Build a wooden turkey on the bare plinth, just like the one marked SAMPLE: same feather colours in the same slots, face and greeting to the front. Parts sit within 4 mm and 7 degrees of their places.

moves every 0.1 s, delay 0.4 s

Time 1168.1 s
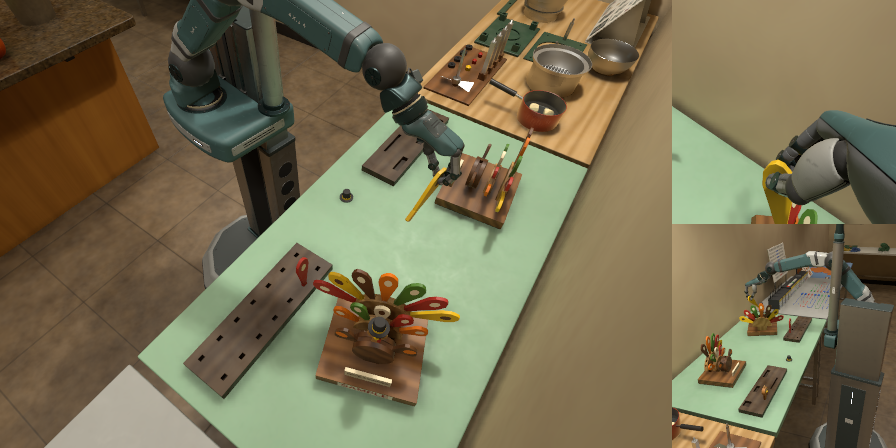C553 R562645401515599496577486438002t516539624i520557627m504556625e457583467

B437497529
B441498526
B446498524
B452498523
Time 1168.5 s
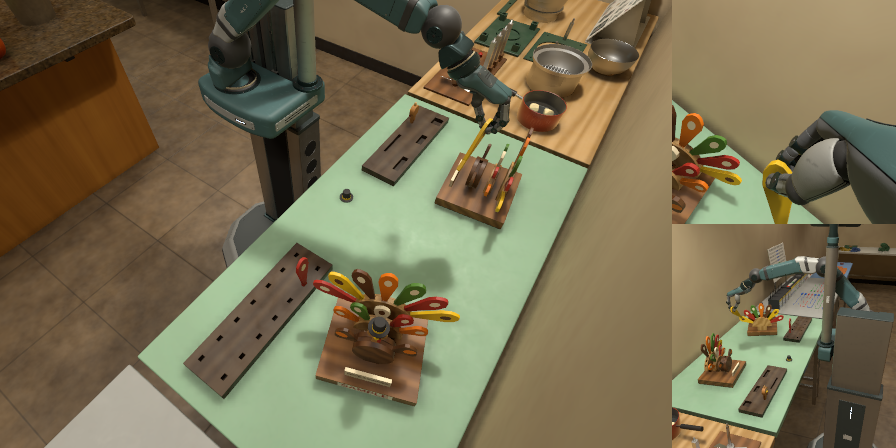C553 R591645439515599498583486446002t516539624i520557627m504556625e481583494

B458498519
R499499499 B464499515
B471499512
B478499509
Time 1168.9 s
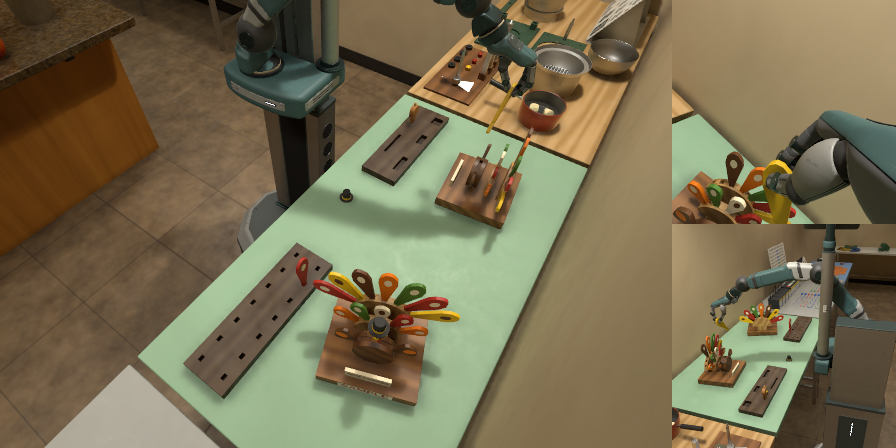C553 R612645471516599499587486453002t516539624i520557627m504556625e497583517

B486499506
R499500499 B493499503
hold
hold
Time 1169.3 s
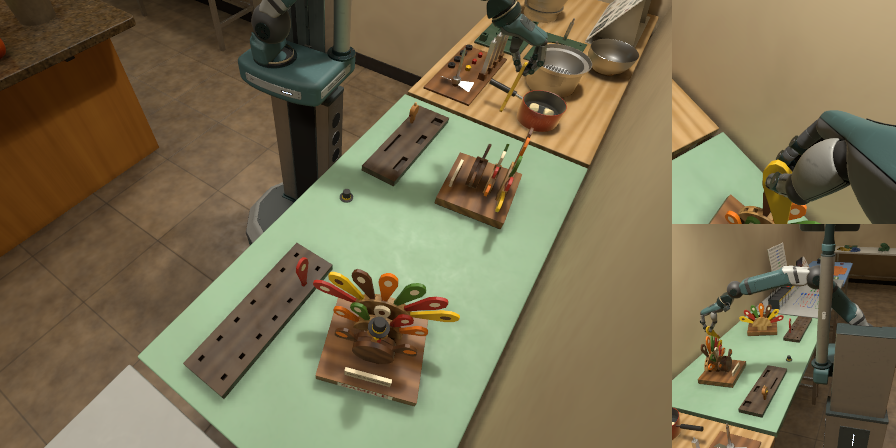C553 R622644488516599499589486457002t516539624i520557627m504556625e505583530

hold
hold
hold
hold
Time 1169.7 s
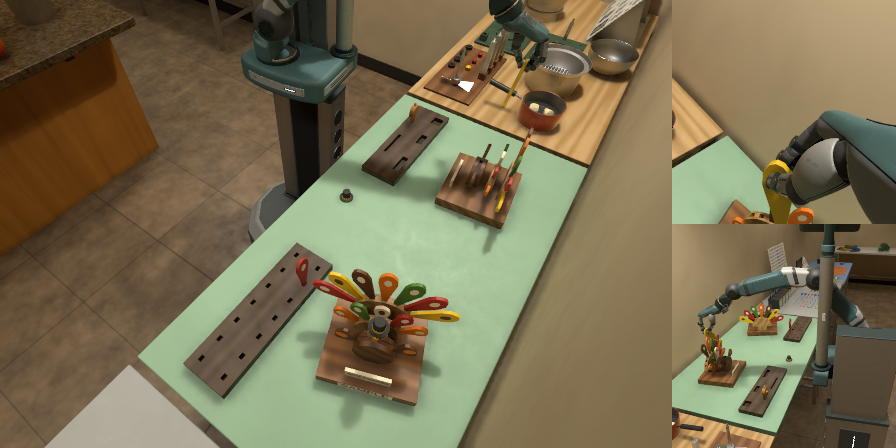C553 R623645490516599500589486457002t516539624i520557627m504556625e506583531

hold
R508514497499500499500 B500500500
R516528493
R521538489498499499500
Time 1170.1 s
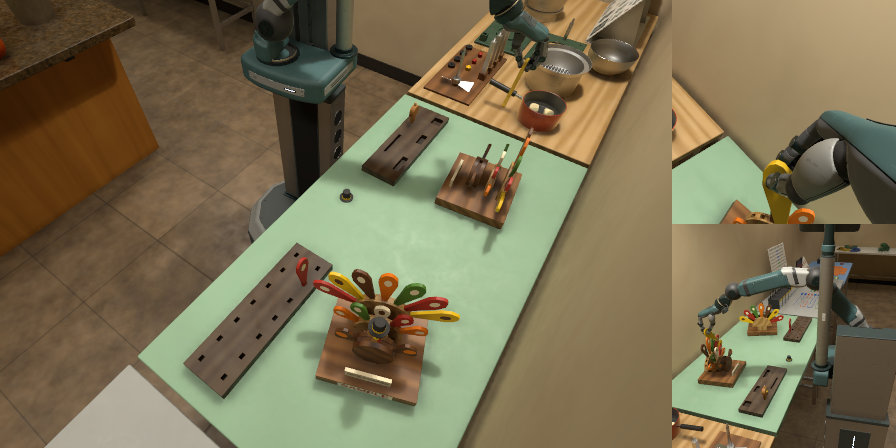C553 R623645490516599500589486457002t516539624i520557627m504556625e506583532

R523541488498499498500
R522542489498499498500
R521540489498499498500
R518537488498499498500
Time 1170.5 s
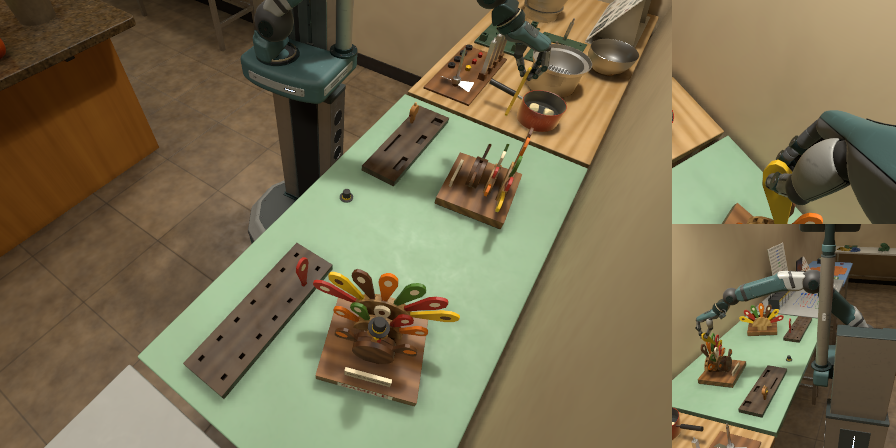C553 R629654488517599498589484458002t516539624i520557627m504556625e512589529

R514532489498500498500
R508526489
R503520490498500499500
R500511494499500499500
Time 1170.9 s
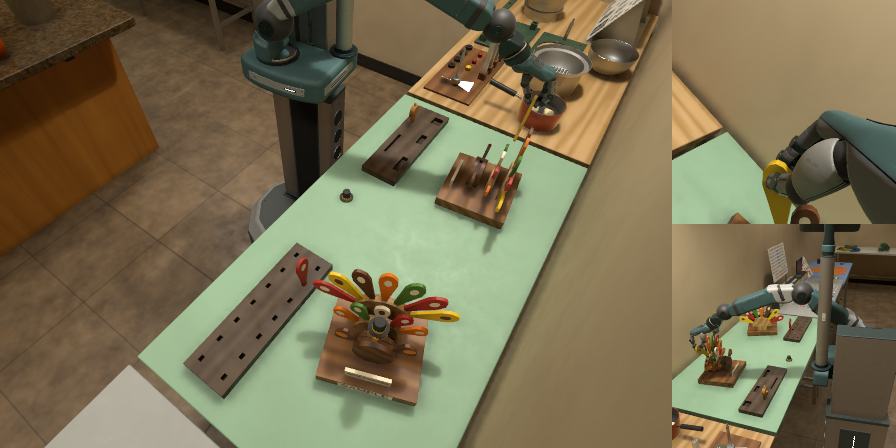C553 R638672483519598496590481460002t517539624i520557627m504556625e522603525

hold
hold
hold
R500489506
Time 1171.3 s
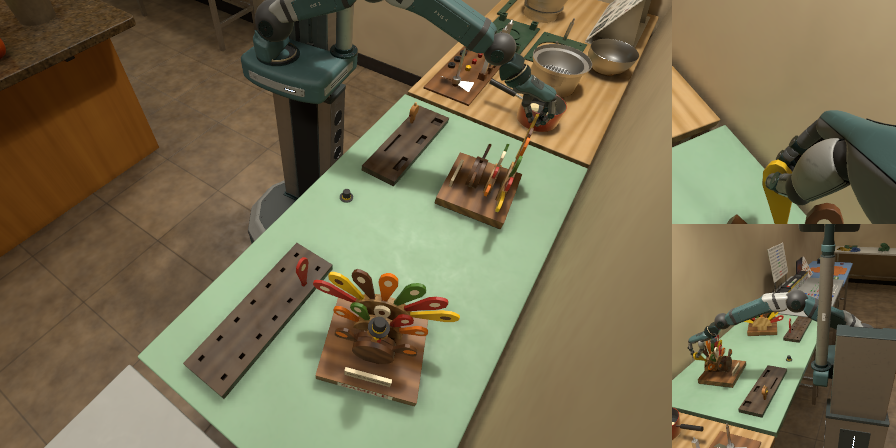C553 R640681479520598494589479460002t517539624i520557627m504556625e525609523

R499478512501500500500
R493470514502500500500
R488468512502501500500
R486469510502501501500
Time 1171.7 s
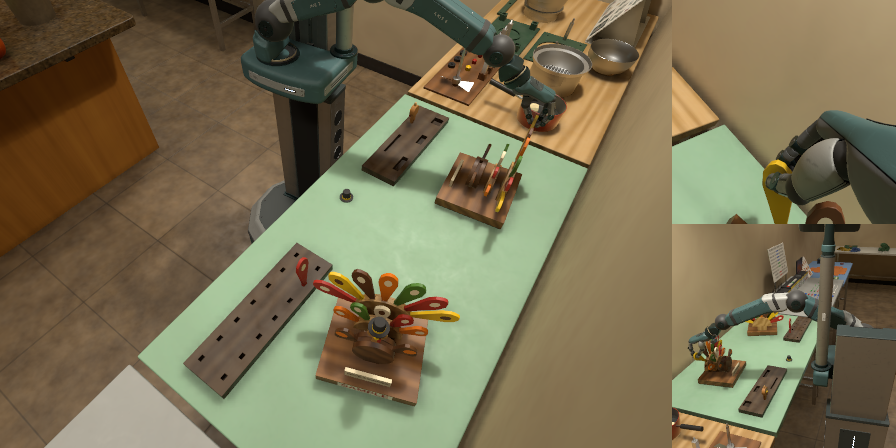C553 R640679479520598494589479460002t517539624i520557627m504556625e524608523

R487473508502501501500
R492484505
R497494502
hold
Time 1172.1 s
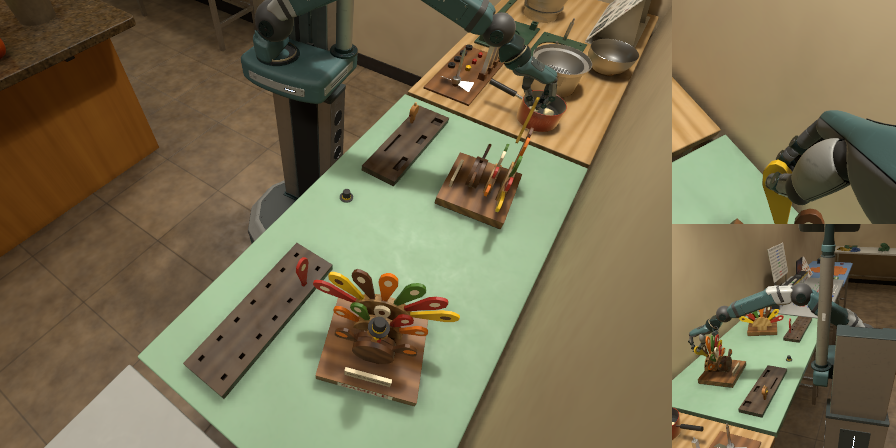C553 R636666485520598497589480459002t517539624i520557627m504556625e519598526

hold
B501500500
B508500499
B517500499
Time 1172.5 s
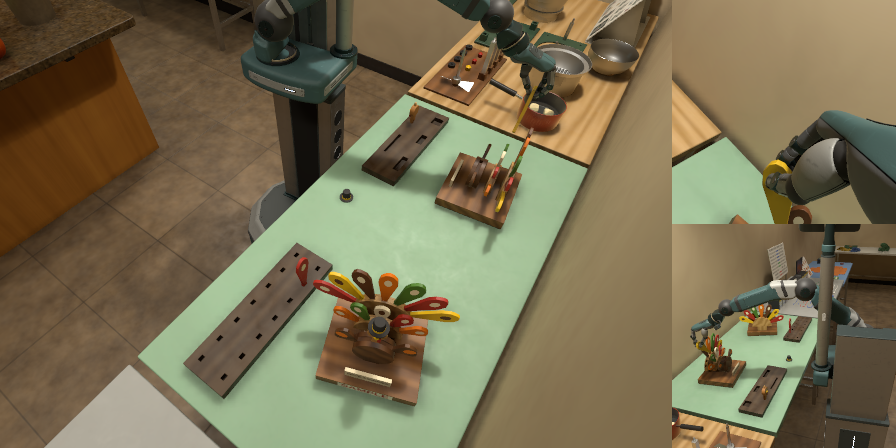C553 R634662486520598498589481458002t517539624i520557627m504556625e517595527

B521500501
B515500503
B510500509
B513500520
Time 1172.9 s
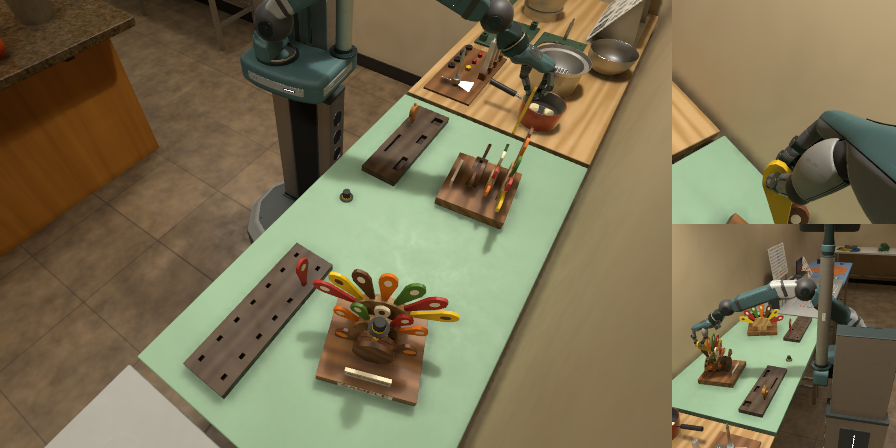C553 R632662482520598497588481457002t517539624i520557627m504556625e515595524

R500500501 B519501529
B519501528
B510500515
R501500502
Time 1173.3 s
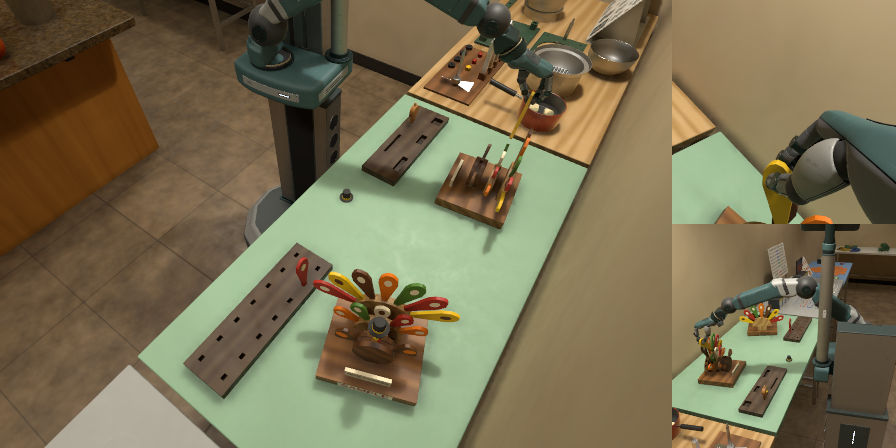C553 R632662482520598498590481460002t517539624i520557627m504556625e513595520

hold
hold
hold
hold
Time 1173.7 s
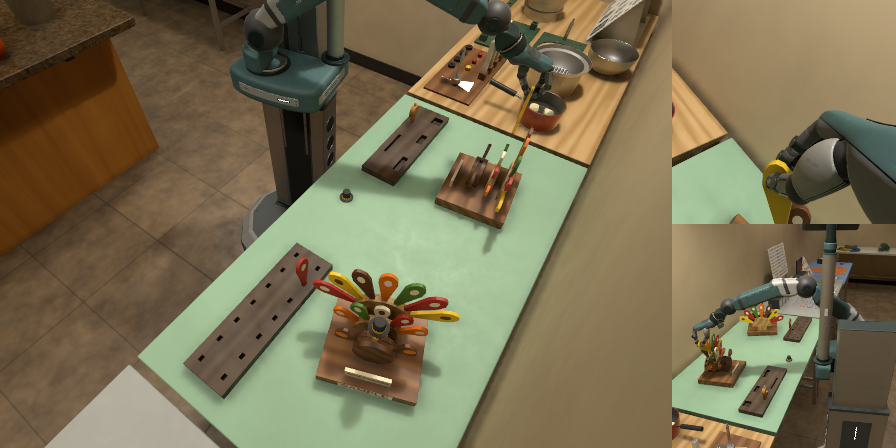C553 R633662487520598499592481465002t517539624i520557627m504556625e512595519

hold
hold
R501502499
R508514496
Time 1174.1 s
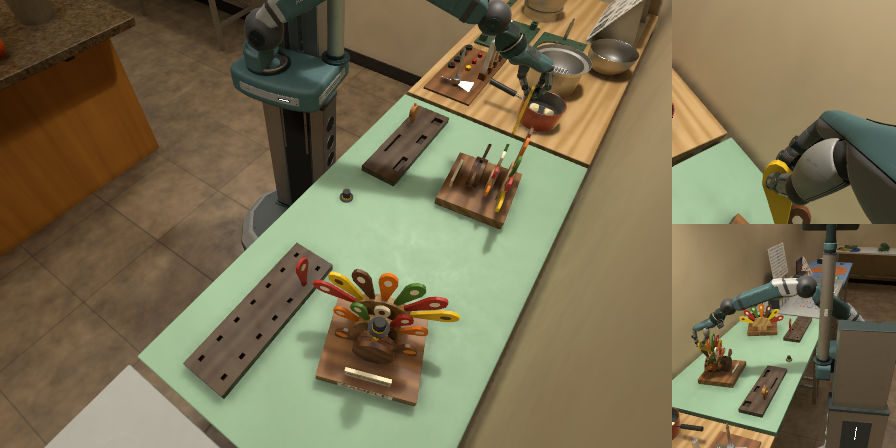C553 R633662486520598499591481464002t517539624i520557627m504556625e512595519

R515526492
R517533488499500500500
R515532487
R508526488499501500500
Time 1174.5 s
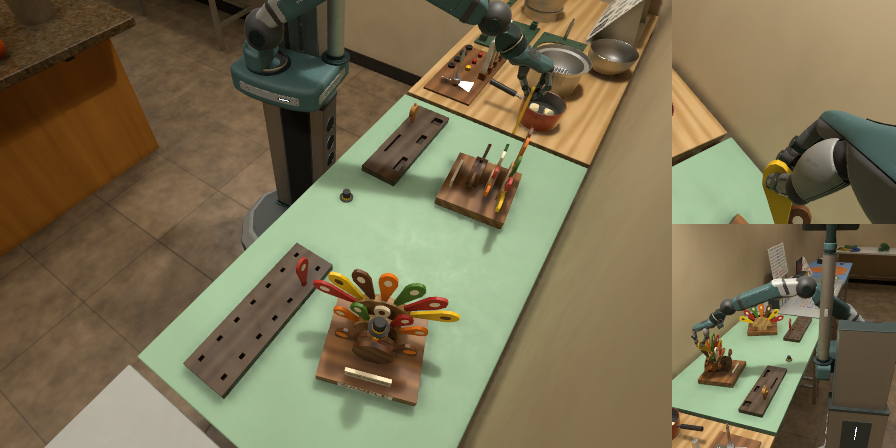C553 R634664485520598499591481464002t517539624i520557627m504556625e514597518

R502520490
R499510493
hold
R500499500
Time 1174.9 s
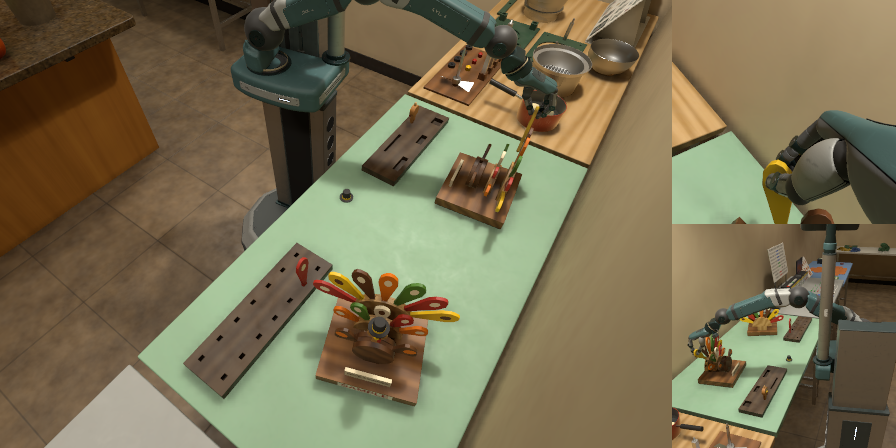C553 R640677480519598498591482464002t517539624i520557627m504556625e521609515

hold
R500500500
R499501499
R499501498499500500500
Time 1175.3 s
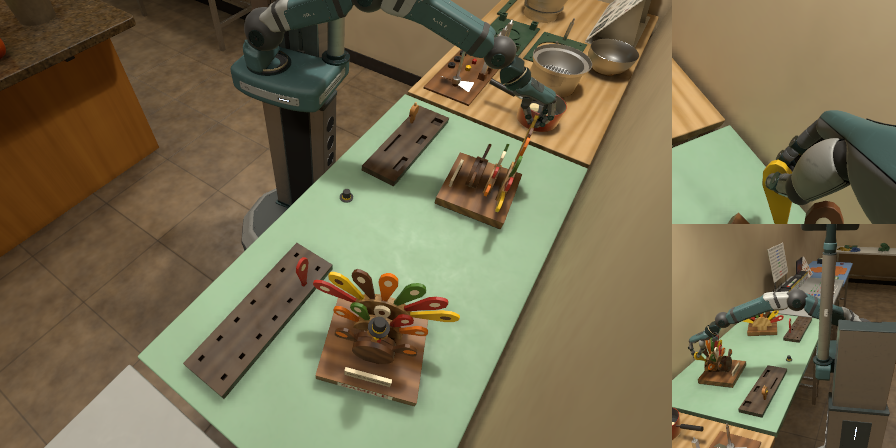C553 R640680478519598498591481463002t517539624i520557627m504556625e521611514

R499501498
R499502498
R499502498
R499502498
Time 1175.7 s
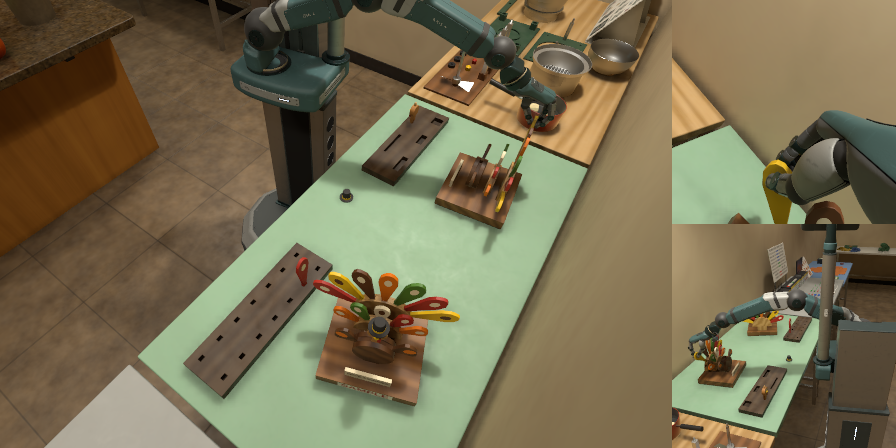C553 R640680478519598497591481464002t517539624i520557627m504556625e521611514

R498502498
R498503498
R498503497
R498503497
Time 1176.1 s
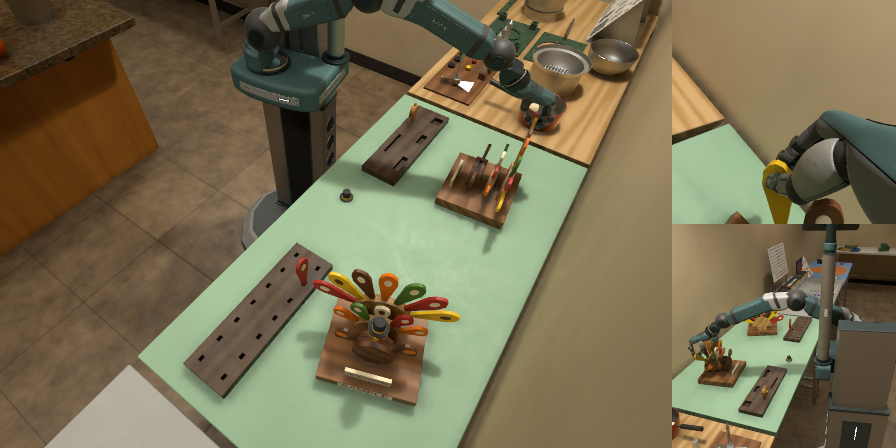C553 R640681477519598497591481464002t517539624i520557627m504556625e521611514

R497503497
R498503497500501499500
R498504497
R498504497
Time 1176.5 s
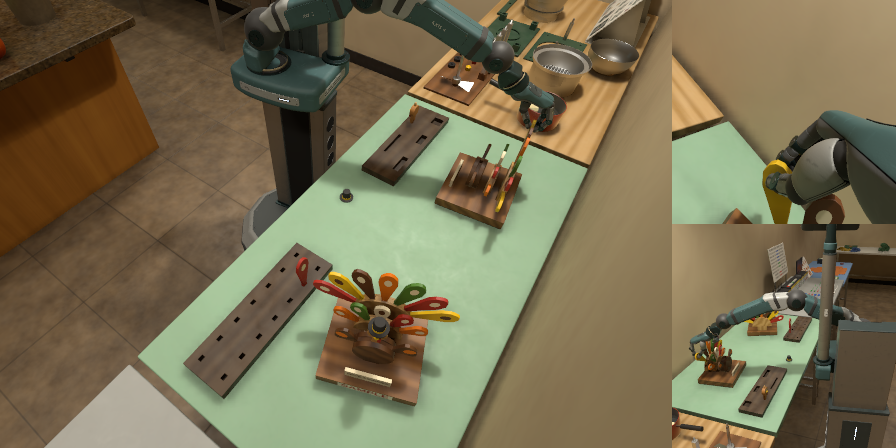C553 R639683476519598497591481463002t517539624i520557627m504556625e521611513

R498504497
R498503497499500500500
R498503497
R498503497
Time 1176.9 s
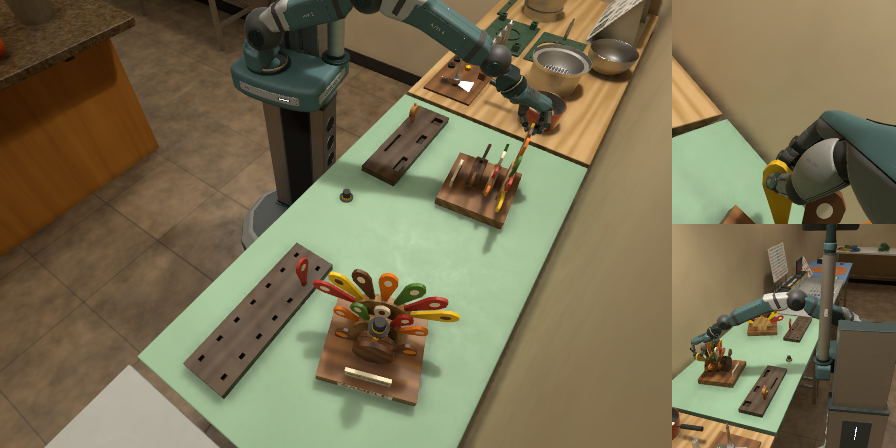C553 R638685475520598496591480463002t517539624i520557627m504556625e521611513

hold
hold
hold
Rt501509497i500494498m500497499
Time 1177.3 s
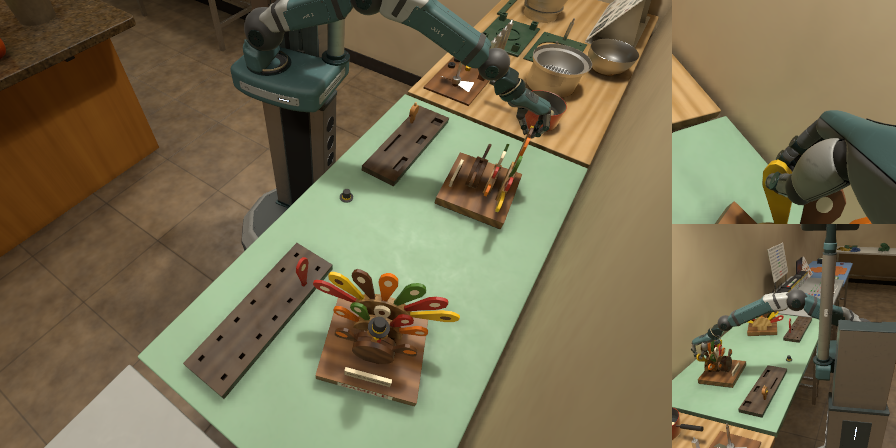C553 R637686473520598495591480463002t517539624i520557627m504556625e521612512

Rt501500500i500499500m500499500
R500500500t500498500i500502500m500502500
Rt500496500i499504500m500504500
Rt499490500i499513499m500511500
Rt499490500i500510498m500508500
Rt499494500i501505498
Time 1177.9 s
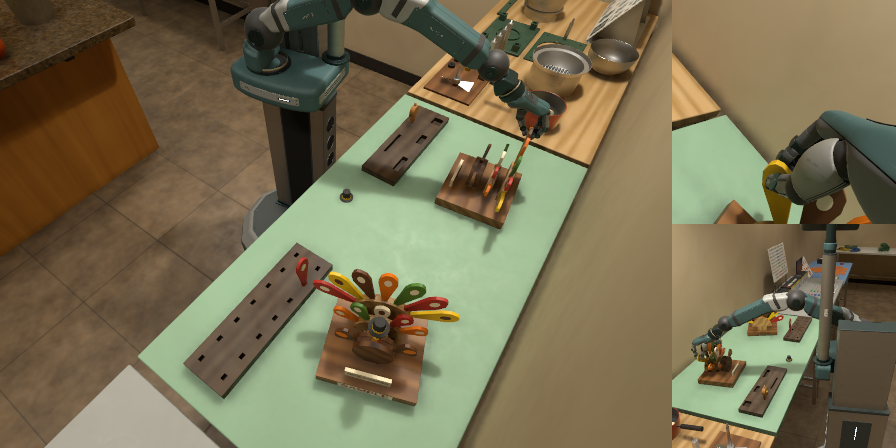C553 R637686473520598495591480463005t517537624i520558627m503557625e521612512

Ri502499499
R499495501502502499500
R500487502505505496500m501500500
R500482503507508493500
